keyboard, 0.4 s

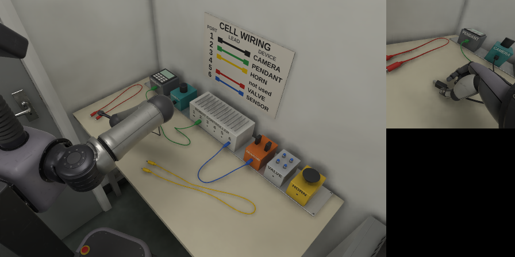R -338 878 872, -45 85 27, 52 0 86, 11, tips 12 23 105, 13 57 105, 5 37 62, -8 33 55. Base. Camera 905, 0 72 69, 100 1 0

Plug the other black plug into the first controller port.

> a2 f10 w1 x1
